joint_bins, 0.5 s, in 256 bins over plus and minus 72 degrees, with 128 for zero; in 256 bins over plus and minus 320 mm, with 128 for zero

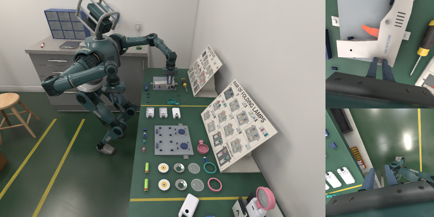R joints 122 90 -104 119 -81 105 109, 330 -409 120, 0 1 -100, -98 -19 -1, 29. L joints 102 7 -108 61 108 -82 -25, 555 25 56, 0 0 -100, 97 23 0, 15. Torso joints 265. Base. Camera 761 -1130 695, -17 78 -61, 97 24 4

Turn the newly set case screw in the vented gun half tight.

128 128 128 128 128 128 128 67 131 127 121 127 135 131 230 35 128 128 128 128
